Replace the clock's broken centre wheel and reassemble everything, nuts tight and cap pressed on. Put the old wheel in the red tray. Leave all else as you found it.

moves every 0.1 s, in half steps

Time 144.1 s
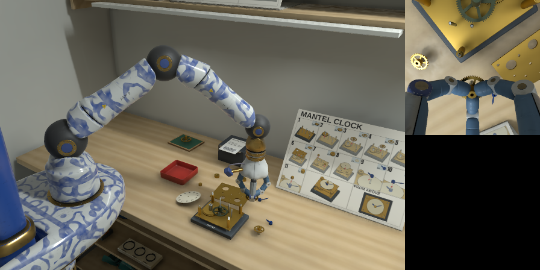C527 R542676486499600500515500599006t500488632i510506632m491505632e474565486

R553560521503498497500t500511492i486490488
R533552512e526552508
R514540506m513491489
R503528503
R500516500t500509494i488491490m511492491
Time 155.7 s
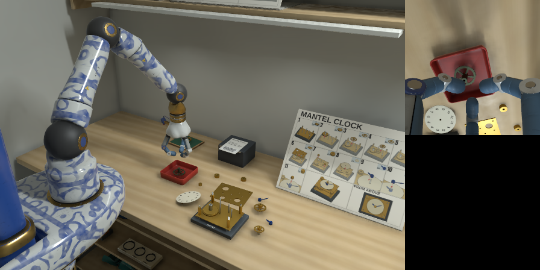C527 R477670549500600500597500523023t500480633i517509632m483509632e426551520

R505460589500498500500
R507476596
R505490600500498500500e493544544
R504498602
R505506600501498499500
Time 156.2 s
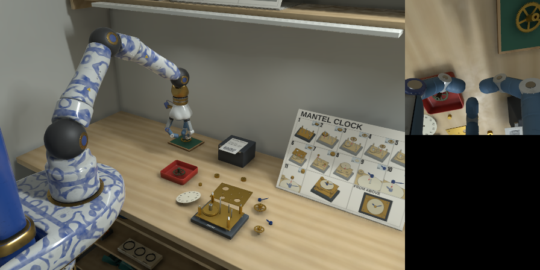C527 R478666575500600499597500524023t500481633i517509632m483509632e424561529

R507512599
R505520600
R505524598503498500500
R507530593
R506534585503498500500
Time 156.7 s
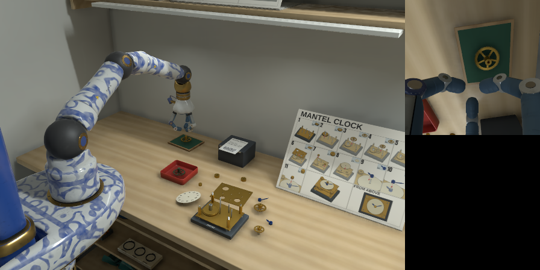C527 R479671601500600499597500525023t500481633i517509632m483509632e430582540

R503536562
R503532540
R503518520
hold
hold
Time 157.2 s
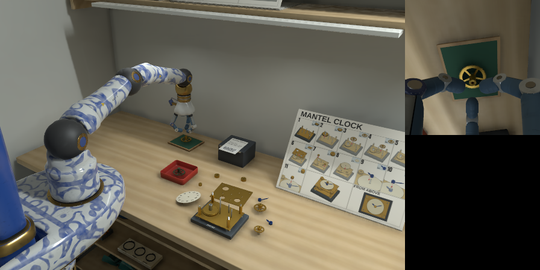C527 R479677609500600500597500526023t500481633i517509632m483509632e436596542

hold
hold
R503510497
R504522496
R504528496
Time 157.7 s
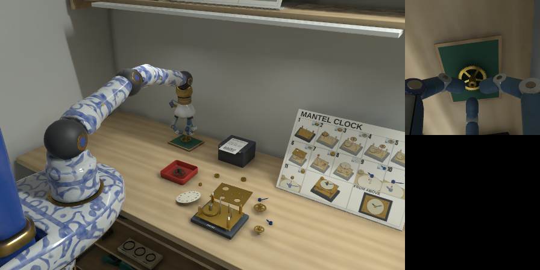C527 R480680608500600500597500526023t500481633i517509632m483509632e436597542

R503528497
R500526497
R500524500
R500514500
hold
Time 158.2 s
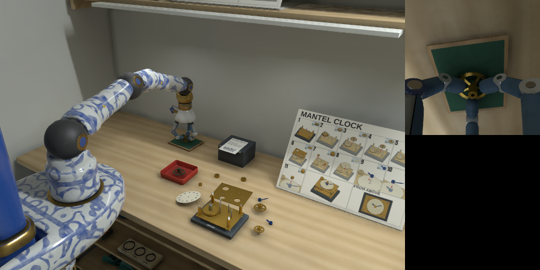C527 R480685608500600500597500526023t500481633i517509632m483509632e437601543

hold
hold
R500500500t500503500i498499500m502499500
Rt500505500i496498500m504498500
Rt500505500
Rt500505500i496498500m504498500
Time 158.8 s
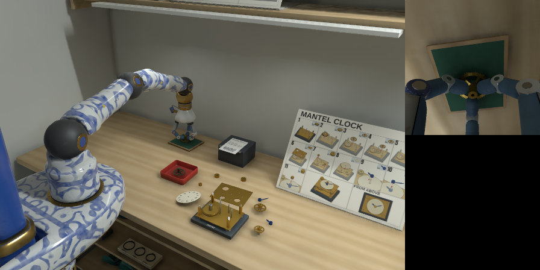C527 R480685608500600500597500526015t500485633i514508632m486508632e436600543

Rt500504500i496498500m504498500
Rt500504500i496498500m504498500
Rt500505500i496498500m504498500
Rt500502498i497498498m503498498
Rt500506494i491495492m509495492
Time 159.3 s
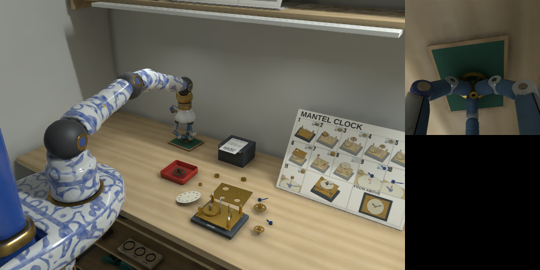C527 R480685608500600500597500526008t500489633i511506633m489506633e436600543

Rt500510491i486491487m514492487
Ri485491487m515492488
Rm514493489
hold
hold
R500490500
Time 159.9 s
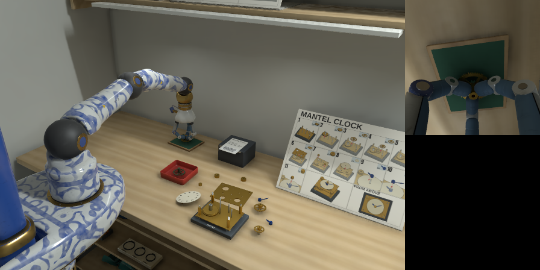C527 R480685608500600500597500526006t500490632i510506632m490505632e436600543

R500480500
R501468499
R500456494
R505442477
R509434456
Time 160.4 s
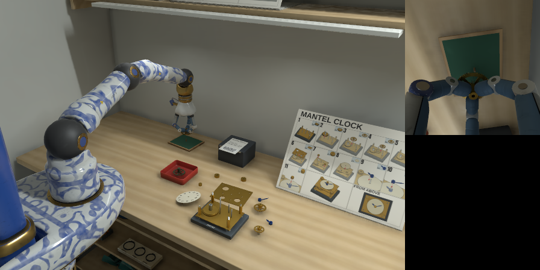C527 R480676606500600500597500526006t500490632i510506632m490505632e435592541

R516436432e473412479
R519446412e473412473
R523458402e484418465
R524468398497502500500e494426460
R526474397e500436460
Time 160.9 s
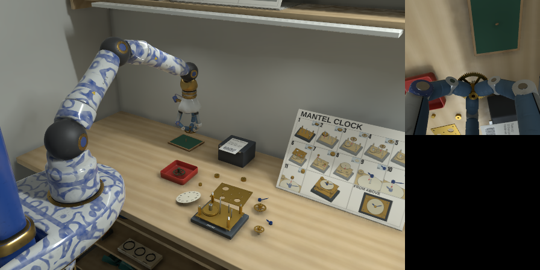C527 R486663583500600501597500525006t500490632i510506632m490505632e430568533

R526478394
R527482392
R527486392
R527488392
R526490394
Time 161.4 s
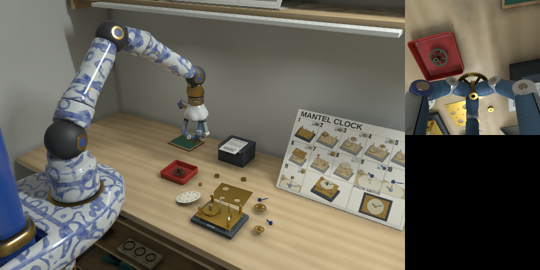C527 R494658552500600501597500525006t500490632i510506632m490505632e432554521

R526494394499502501500
R526496394
R526496397
R526496397e517484469
R527498395497502500500e518488470
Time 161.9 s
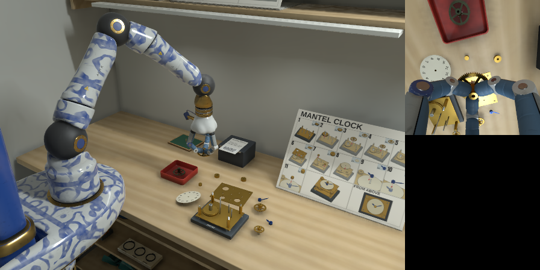C527 R502657524500600501597500524006t500490632i510506632m490505632e437547510

R526502394
R526504394
R526504394
R524506395
R526508397
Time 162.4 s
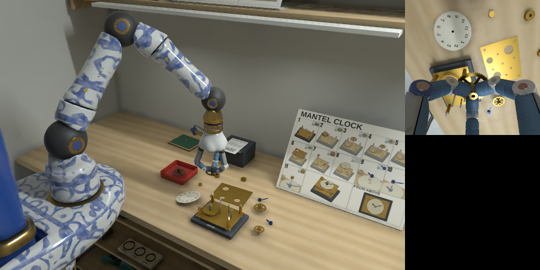C527 R510658495500600500597500524006t500490632i510506632m490505632e445545499

R525510401
R523514408500502500500
R518518425
R512518450
R505512474
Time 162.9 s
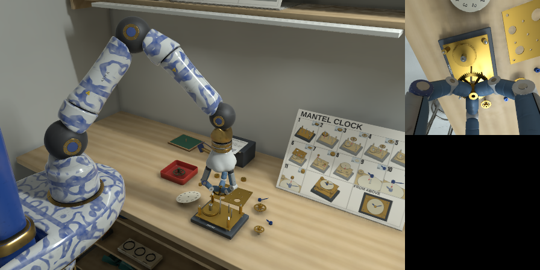C527 R515663476500600501597500523006t500490632i510506632m490505632e454547491

hold
hold
hold
hold
R500506500
R499514499
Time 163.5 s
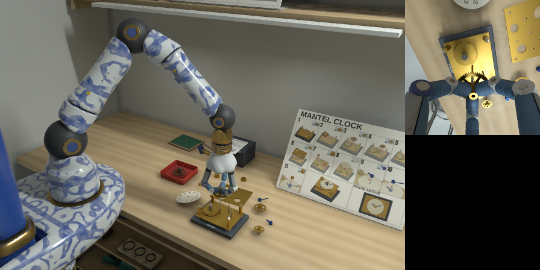C527 R515663475500600501597500523006t500490632i510506632m490505632e455547491

R499516499
R500512500
hold
R500502500
hold
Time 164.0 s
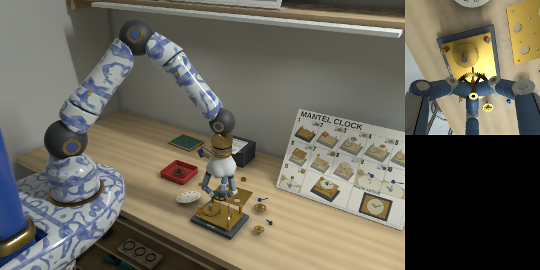C527 R515666475500600501597500523006t500490632i510506632m490505632e457549491

hold
R500512500
R499526501
R499532501
R500532500
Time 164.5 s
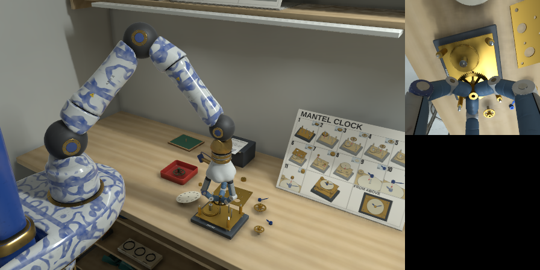C527 R515672475500600500597500523006t500490632i510506632m490505632e459551492

R500532500e517520511
R500532500e516520510
R500530500e516516504
R500526500e514512500
R499520501e511510500
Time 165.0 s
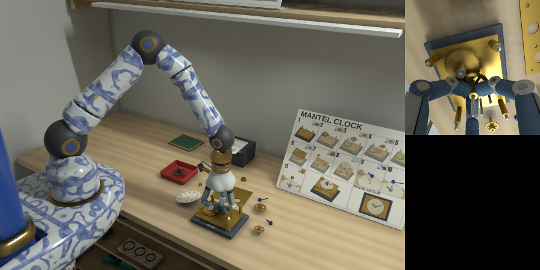C527 R515680475500600500597500523006t500490632i510506632m490505632e464555493

R500514500e507508499
Re503504500
R500502500
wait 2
Rt500505497i492495494m508497495
Rt500499500i499500500m501500500
Ri501500500m499500500
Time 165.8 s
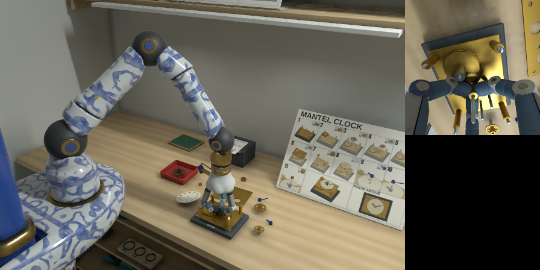C527 R515681475500600501597500523007t500489632i510506632m490505631e464556493

Rt500498500i501501500m498501500
Rt500498500i502501500m498501500
Rt500497500i502501500m498502500
Rt500494500i505503500m495503500
Ri504502500
Rm497502501
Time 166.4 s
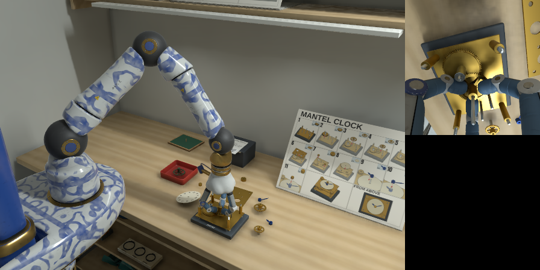C527 R515681475500600501597500523019t500482632i515509632m485508632e465557493

Ri501501501
R500488500
R500468500
R501446501500502500500t500500501
R504426501499504501500
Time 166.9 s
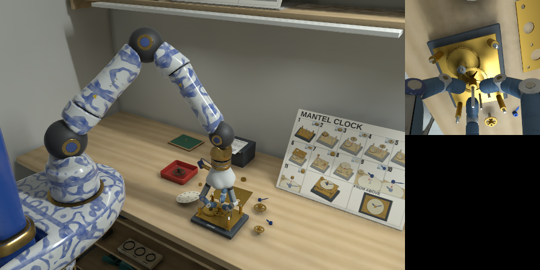C527 R515675475500600501598500522022t500481632i517510633m484509633e461553493

R530436510499522501500
R567472523500550500500
R594506533500570500500
R601524534499574499500
R596536533499572499500
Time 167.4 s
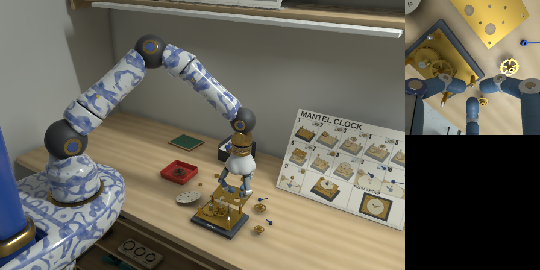C527 R532669482499600500597501477022t500481633i517510633m484509633e466562500

R591546530500568497500
R571548525501554496500
R548546517501536496500
R526532508503518497500
R511516503501508499500
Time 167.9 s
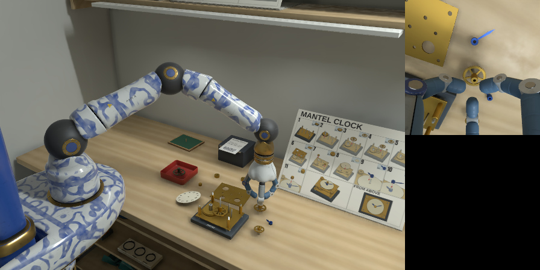C527 R548680488499600500579500439022t500481633i517510633m484509633e477581502

hold
hold
hold
R500514500
R499528501
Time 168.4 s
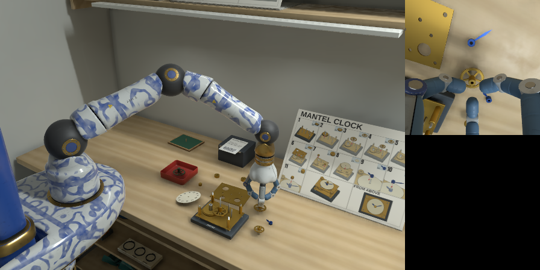C527 R549680488500600500578500438022t500481633i517510633m484509633e477582502

R499532501
R500528500
R500518500
hold
hold
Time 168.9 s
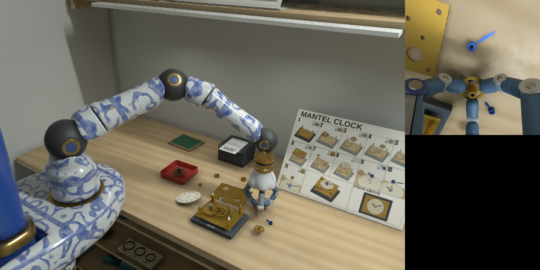C527 R548687488500600500578500438022t500481633i517510633m484509633e478585502

hold
Rt500505500i496497500m504498500
hold
Rt500505500i495497500m504498500
Rt500505500i495497500m504498500
Rt500504500i495497500m504498500
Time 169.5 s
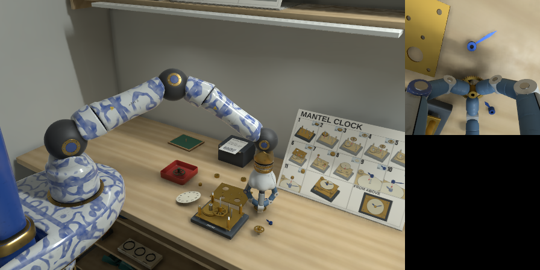C527 R548687488500600500578500438011t500487633i512506633m488507633e478585502

Rt500505500i495497500m504497500
Rt500502498i496498497m504498497
Rt500506494i490495491m510494491
Rt500510491i485492486m515491486
Rt500511492i485492487
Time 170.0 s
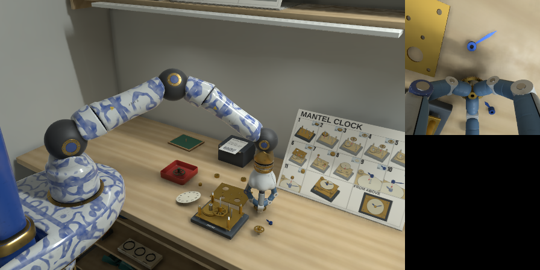C527 R548687488500600500578500438006t500489632i509505632m489506632e478585502

Rm515492488
hold
hold
R500492500
R499482499
R489468494
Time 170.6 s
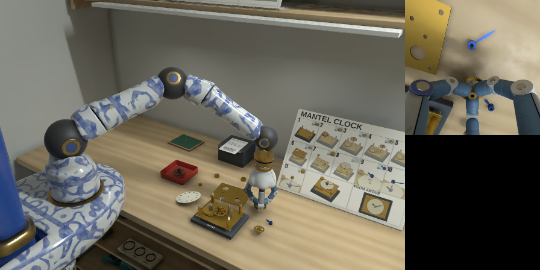C527 R548685488500600500578500438006t500489632i509505632m489506632e478584502

R476456490
R457446483500502500500e466444512
R439440477
R426440472
R422446468500502503500
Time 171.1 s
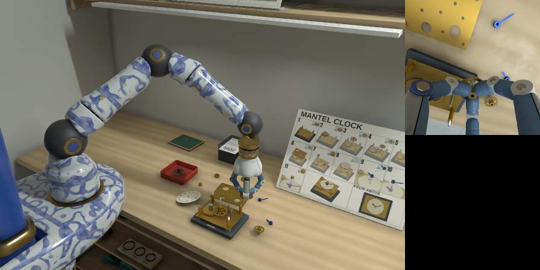C527 R534670482501600500578499437006t500489632i509505632m489506632e468567503

R422462468500504503500
R432482472
R457508483
R484526493
R496522499
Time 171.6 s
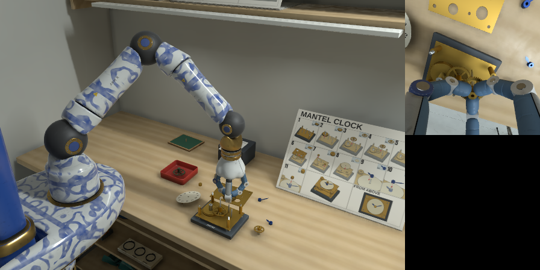C527 R522670477500600500577500436006t500489632i509505632m489506632e461558501

hold
R500498500
hold
R500502500
R500506500
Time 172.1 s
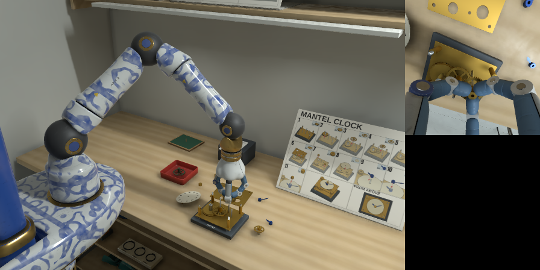C527 R522670477500600500577500436006t500489632i509505632m489506632e461559502

R501512501
R500514503
R499512501
hold
hold
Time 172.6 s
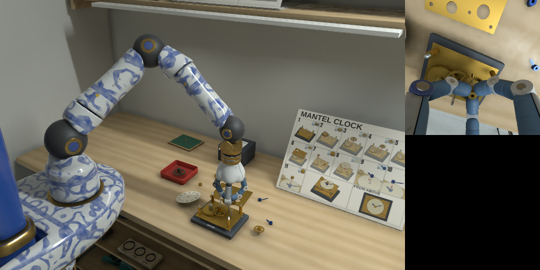C527 R522673477500600500577500436006t500489632i509505632m489506632e463560502

hold
R500512500
R500526500
R500530500
R499524499
